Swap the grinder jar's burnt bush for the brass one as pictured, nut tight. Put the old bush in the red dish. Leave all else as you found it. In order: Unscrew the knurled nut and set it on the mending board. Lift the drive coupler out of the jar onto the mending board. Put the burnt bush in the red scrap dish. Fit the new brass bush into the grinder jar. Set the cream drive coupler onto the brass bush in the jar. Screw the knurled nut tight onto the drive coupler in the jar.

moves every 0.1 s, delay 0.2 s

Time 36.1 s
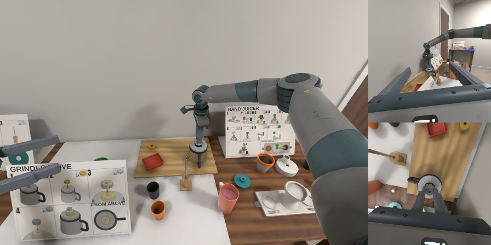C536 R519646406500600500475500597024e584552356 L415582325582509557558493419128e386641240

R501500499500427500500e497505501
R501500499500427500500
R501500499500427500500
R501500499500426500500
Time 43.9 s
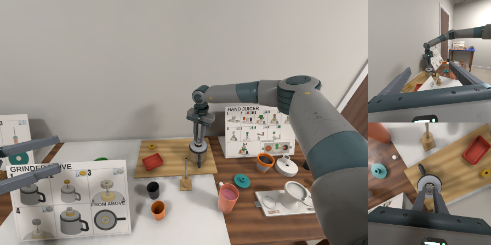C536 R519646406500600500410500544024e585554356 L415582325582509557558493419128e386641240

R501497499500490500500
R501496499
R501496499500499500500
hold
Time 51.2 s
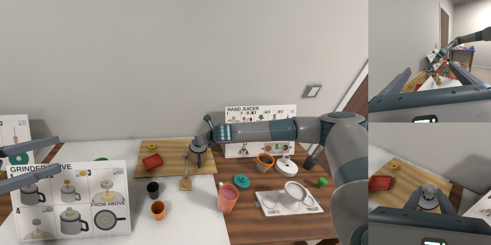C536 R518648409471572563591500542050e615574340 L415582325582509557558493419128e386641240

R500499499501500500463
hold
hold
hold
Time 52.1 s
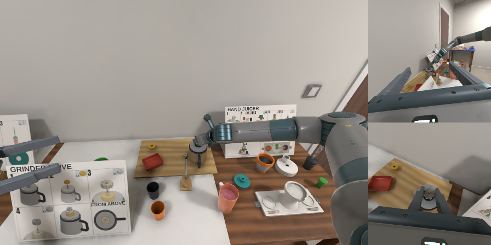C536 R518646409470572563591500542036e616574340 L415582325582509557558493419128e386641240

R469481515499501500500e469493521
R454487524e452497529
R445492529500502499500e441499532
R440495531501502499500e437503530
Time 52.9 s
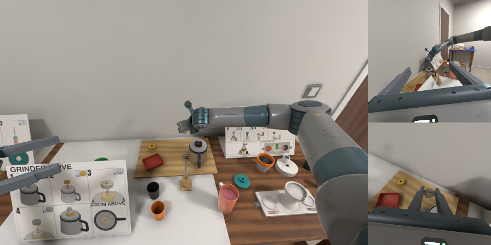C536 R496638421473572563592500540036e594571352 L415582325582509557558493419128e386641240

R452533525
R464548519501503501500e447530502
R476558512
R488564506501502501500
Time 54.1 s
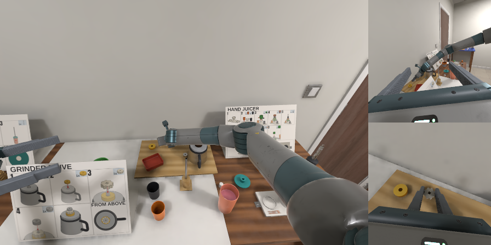C536 R471674434476572565594500534036e558594353 L415582325582509557558493419128e386641240

hold
hold
hold
R501499499500500500514
hold
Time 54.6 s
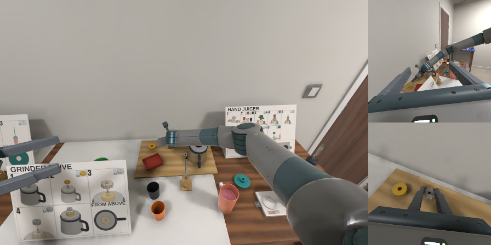C536 R471676434476572565594500534036e557594353 L415582325582509557558493419128e386641240

hold
hold
R501493499
R501483499
R501468499
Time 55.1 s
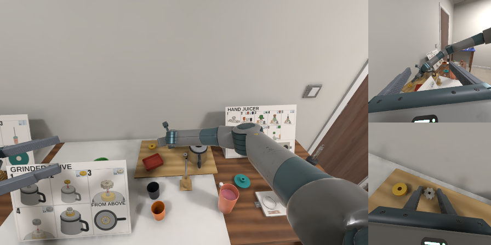C536 R471676434476572565594500534050e557594353 L415582325582509557558493419128e386641240

R500453498500499500500
R502441498499498500500e514465510
R505434496498497499500e518459510
R513434492498496499503e524457509
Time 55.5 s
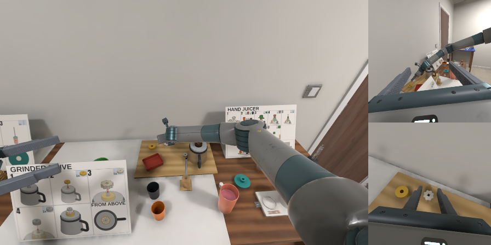C536 R471670434476572565594500534050e560590354 L415582325582509557558493419128e387641240

R523438486497495499500
R536449479497495499500
R548462473497495499500
R556476469497495499504
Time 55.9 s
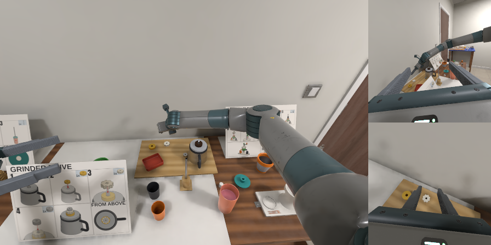C536 R474647432474573563592500538053e569577357 L415582325582509557558493419128e387641240

R561487466497495499500e564485483
R563496465497495498503
R563501464496495498500
R561505465496495499500
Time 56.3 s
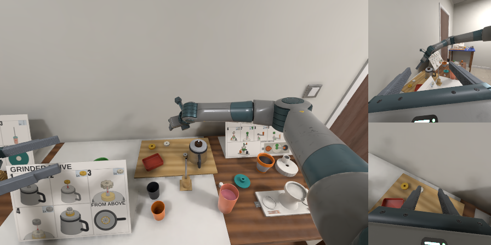C536 R488638425472575560590500543057e588570354 L415582325582509557558493419128e386641240

R559508467497495499500
R548516473497496499500
R530524482e523506485
R514525491499499500503e506507495
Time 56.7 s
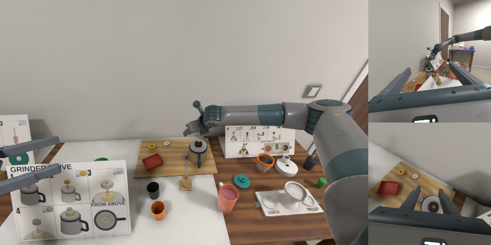C536 R508638414470577556588500548060e609568346 L415582325582509557558493419128e386642240

R503520497e499506500
R501512499e497506501
hold
R501501498
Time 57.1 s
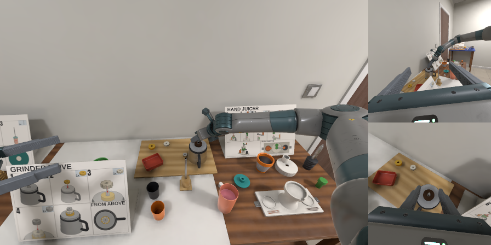C536 R518646409469579553587500550060e615569342 L414582325582509557558493419128e386641241

hold
hold
hold
hold
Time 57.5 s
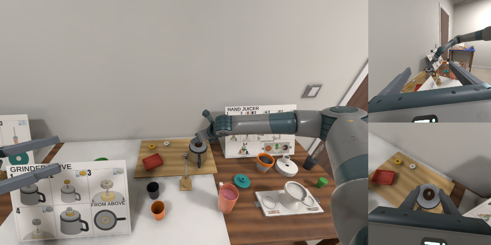C536 R518647409469579553587500550063e615570342 L415582325582509557558493419128e386641240

hold
hold
R499499499
hold
R499499499
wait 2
R500502499500500500495
R500506499500500500491
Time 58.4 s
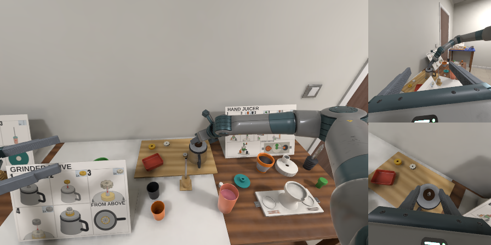C536 R518647409469579553587500550063e615570342 L415582325582509557558493419128e386641240

R499509499
R499509499
R499507499
hold
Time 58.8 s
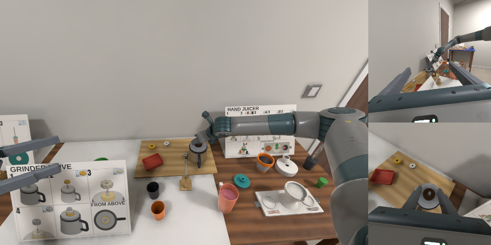C536 R518649409469579553587500550054e614571342 L415582325582509557558493419128e386641240

hold
hold
R500499498500500500460
R500499498500500500460
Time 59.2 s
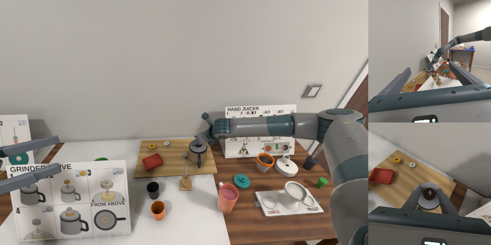C536 R518651409469579553587500550054e614572342 L415582325582509557558493419128e386641240

R500500498500500500460
hold
R500498498
R500491498
R500483498
R499475499
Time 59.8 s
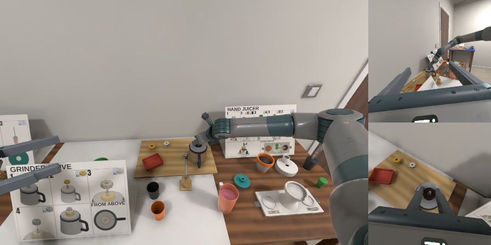C536 R518651409469579553587500550040e614572342 L415582325582509557558493419128e386641240

R499471498e500485502
R499470498
R496470498
R481474495500501500500
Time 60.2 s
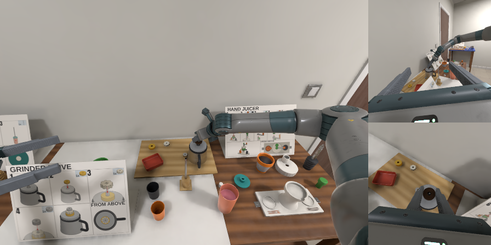C536 R518645409469579553587500550040e615570342 L415582325582509557558493419128e386641240

R464479493500502500500
R448486490500503499500e456499526
R438491489500503499500e445503529
R433495487500504500500e438504529
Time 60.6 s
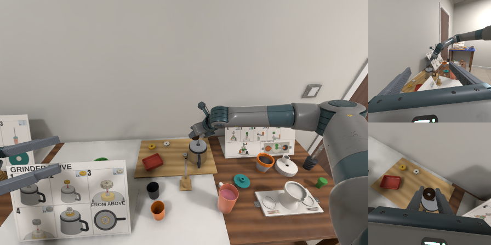C536 R511637408470579553587501549040e612566344 L414582325582509557558493419128e386641240

R431497486501504500500e436508526
R432498486501504500500e433508523
R432499486501504500500e430507520
R433504486500504500500e428508516
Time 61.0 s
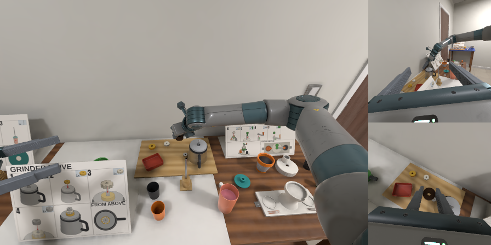C536 R490635404472579555589500545040e594567353 L415582325582509557558493419128e386641240

R434510487500504501500e430513511
R441523488500504501500e435522505
R449536489501504501500e442529500
R464550492501504500500e453535496
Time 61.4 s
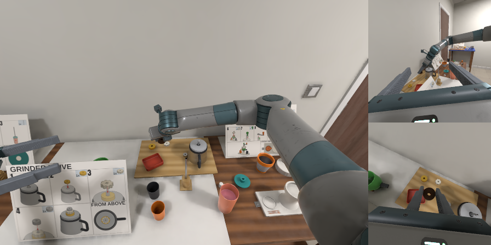C536 R468637400475579556591500541040e572570358 L415582325582509557558493419128e386641240

R477558494e465538493
R489557497500502500500e477535492
R497549498
R501534499500501501500
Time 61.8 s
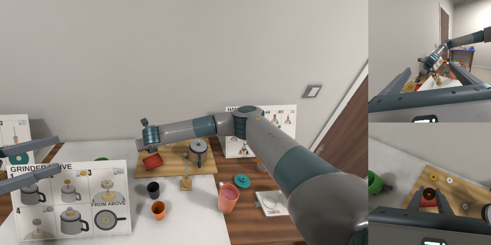C536 R456653397478579557593499537040e555580358 L415582325582509557558493419128e387641240

R502520499
R501509499
hold
hold
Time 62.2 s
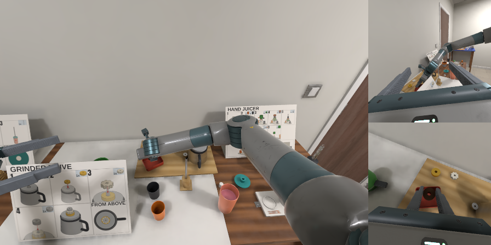C536 R455665397478579557593500536040e552588355 L415582325582509557558493419128e386641240

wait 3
R502498499
R503498499
hold
hold
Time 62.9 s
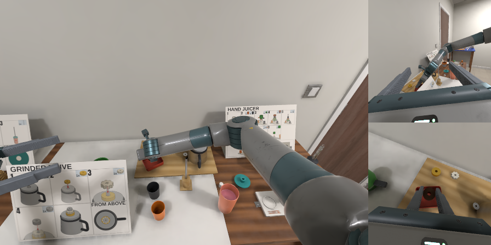C536 R455665397478579557593500536040e552588355 L415582325582509557558493419128e386641240

hold
hold
R502506498
R502513496
R502519496
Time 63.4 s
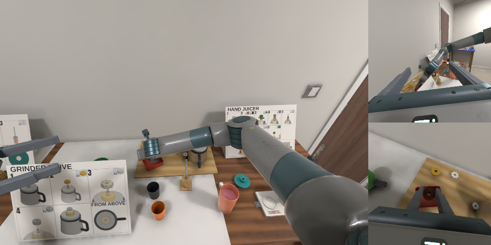C536 R455665397478579557593500536040e552588355 L415582325582509557558493419128e386641240

R502518497
R502513498
R501509498
hold
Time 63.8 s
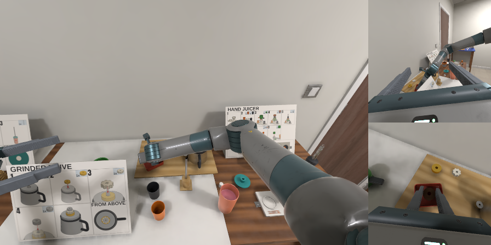C536 R456671397478579557593500536040e552592354 L415582325582509557558493419128e386641240

hold
hold
R501500499500500500510
R501500499500500500507
